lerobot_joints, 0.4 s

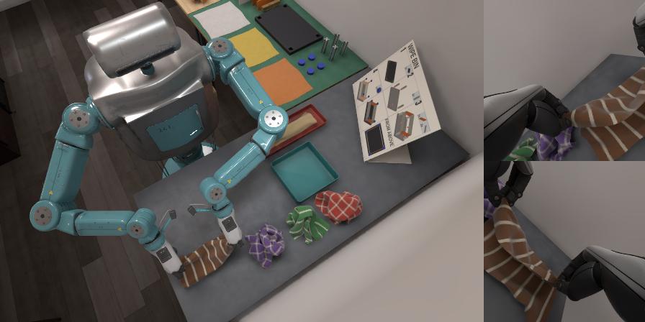R joints 64 50 -67 114 26 -69 64, 567 -218 837, 15 0 -99, 99 1 15, 0, tips 14 43 122, 18 55 125, 5 53 123. L joints 91 9 -95 87 38 -78 87, 589 -22 858, 10 0 -100, -100 -1 -10, 0, tips 14 -47 122, 21 -53 125, 4 -48 122. Torso joints 235. Base. Camera 757 -40 1781, -40 19 -90, 51 86 -5
{"right_j1.pos": 63.8, "right_j2.pos": 50.5, "right_j3.pos": -67.0, "right_j4.pos": 113.6, "right_j5.pos": 26.4, "right_j6.pos": -69.3, "right_j7.pos": 64.2, "right_grip.pos": 0, "right_thumb_x.pos": 13.7, "right_thumb_y.pos": 43.0, "right_thumb_z.pos": 122.3, "right_index_x.pos": 17.9, "right_index_y.pos": 54.9, "right_index_z.pos": 124.8, "right_middle_x.pos": 4.7, "right_middle_y.pos": 53.3, "right_middle_z.pos": 123.0, "left_j1.pos": 91.1, "left_j2.pos": 8.7, "left_j3.pos": -94.6, "left_j4.pos": 86.7, "left_j5.pos": 37.8, "left_j6.pos": -77.9, "left_j7.pos": 86.7, "left_grip.pos": 0, "left_thumb_x.pos": 14.3, "left_thumb_y.pos": -47.4, "left_thumb_z.pos": 121.8, "left_index_x.pos": 21.3, "left_index_y.pos": -53.3, "left_index_z.pos": 125.1, "left_middle_x.pos": 4.1, "left_middle_y.pos": -47.8, "left_middle_z.pos": 122.1, "t1.pos": 234.9, "forward.pos": 0.0, "left.pos": 0.0, "turn_left.pos": 0.0}

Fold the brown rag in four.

{"right_j1.pos": 70.8, "right_j2.pos": 50.7, "right_j3.pos": -65.5, "right_j4.pos": 112.1, "right_j5.pos": 35.7, "right_j6.pos": -72.5, "right_j7.pos": 59.6, "right_grip.pos": 0, "right_thumb_x.pos": 18.0, "right_thumb_y.pos": 62.7, "right_thumb_z.pos": 113.3, "right_index_x.pos": 19.4, "right_index_y.pos": 38.6, "right_index_z.pos": 117.8, "right_middle_x.pos": 4.9, "right_middle_y.pos": 49.4, "right_middle_z.pos": 121.1, "left_j1.pos": 93.0, "left_j2.pos": 9.5, "left_j3.pos": -93.3, "left_j4.pos": 90.3, "left_j5.pos": 38.0, "left_j6.pos": -80.9, "left_j7.pos": 87.4, "left_grip.pos": 0, "left_thumb_x.pos": 17.8, "left_thumb_y.pos": -65.3, "left_thumb_z.pos": 113.1, "left_index_x.pos": 19.6, "left_index_y.pos": -37.7, "left_index_z.pos": 117.7, "left_middle_x.pos": 4.4, "left_middle_y.pos": -46.3, "left_middle_z.pos": 121.3, "t1.pos": 234.9, "forward.pos": 0.0, "left.pos": 0.0, "turn_left.pos": 0.0}
